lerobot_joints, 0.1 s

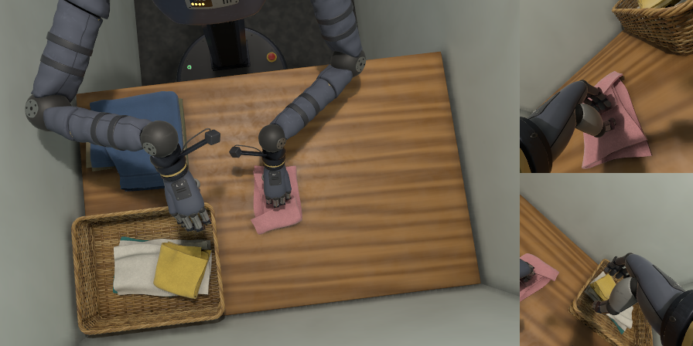R joints 69 35 -62 111 38 -82 54, 591 -91 262, 20 4 -98, 96 18 20, 65, tips 15 7 124, 21 87 125, 4 87 125, -13 88 121, -28 90 109. L joints 32 23 -53 99 4 -73 54, 568 87 25, 13 0 -99, -99 2 -13, 25, tips 15 -27 124, 21 -67 125, 4 -68 125, -12 -69 122, -28 -71 110. Torso joints 721. Base. Camera 617 47 1169, -9 1 -100, 13 99 0
{"right_j1.pos": 68.6, "right_j2.pos": 34.9, "right_j3.pos": -61.9, "right_j4.pos": 111.2, "right_j5.pos": 37.7, "right_j6.pos": -82.4, "right_j7.pos": 54.4, "right_grip.pos": 68, "right_thumb_x.pos": 15.2, "right_thumb_y.pos": 6.6, "right_thumb_z.pos": 124.5, "right_index_x.pos": 21.1, "right_index_y.pos": 86.8, "right_index_z.pos": 125.3, "right_middle_x.pos": 4.3, "right_middle_y.pos": 87.4, "right_middle_z.pos": 125.2, "right_ring_x.pos": -12.7, "right_ring_y.pos": 87.9, "right_ring_z.pos": 121.2, "right_little_x.pos": -27.6, "right_little_y.pos": 89.8, "right_little_z.pos": 109.0, "left_j1.pos": 31.8, "left_j2.pos": 23.5, "left_j3.pos": -52.7, "left_j4.pos": 99.4, "left_j5.pos": 3.8, "left_j6.pos": -72.6, "left_j7.pos": 54.2, "left_grip.pos": 26, "left_thumb_x.pos": 15.4, "left_thumb_y.pos": -26.9, "left_thumb_z.pos": 123.7, "left_index_x.pos": 20.8, "left_index_y.pos": -66.6, "left_index_z.pos": 125.0, "left_middle_x.pos": 4.2, "left_middle_y.pos": -67.8, "left_middle_z.pos": 124.9, "left_ring_x.pos": -12.1, "left_ring_y.pos": -69.4, "left_ring_z.pos": 121.8, "left_little_x.pos": -27.6, "left_little_y.pos": -71.1, "left_little_z.pos": 109.5, "t1.pos": 721.1, "forward.pos": 0.0, "left.pos": 0.0, "turn_left.pos": 0.0}

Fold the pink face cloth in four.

{"right_j1.pos": 68.6, "right_j2.pos": 34.9, "right_j3.pos": -61.9, "right_j4.pos": 111.1, "right_j5.pos": 37.7, "right_j6.pos": -82.4, "right_j7.pos": 54.4, "right_grip.pos": 68, "right_thumb_x.pos": 15.1, "right_thumb_y.pos": 6.7, "right_thumb_z.pos": 124.4, "right_index_x.pos": 21.1, "right_index_y.pos": 87.1, "right_index_z.pos": 125.4, "right_middle_x.pos": 4.4, "right_middle_y.pos": 87.6, "right_middle_z.pos": 125.2, "right_ring_x.pos": -12.6, "right_ring_y.pos": 87.9, "right_ring_z.pos": 121.2, "right_little_x.pos": -28.0, "right_little_y.pos": 90.0, "right_little_z.pos": 109.4, "left_j1.pos": 31.8, "left_j2.pos": 23.4, "left_j3.pos": -52.7, "left_j4.pos": 98.8, "left_j5.pos": 4.3, "left_j6.pos": -72.3, "left_j7.pos": 54.0, "left_grip.pos": 28, "left_thumb_x.pos": 15.3, "left_thumb_y.pos": -25.2, "left_thumb_z.pos": 124.0, "left_index_x.pos": 20.8, "left_index_y.pos": -68.1, "left_index_z.pos": 125.3, "left_middle_x.pos": 4.2, "left_middle_y.pos": -68.8, "left_middle_z.pos": 125.4, "left_ring_x.pos": -12.1, "left_ring_y.pos": -70.2, "left_ring_z.pos": 121.8, "left_little_x.pos": -27.6, "left_little_y.pos": -70.9, "left_little_z.pos": 109.5, "t1.pos": 721.2, "forward.pos": 0.0, "left.pos": 0.0, "turn_left.pos": 0.0}
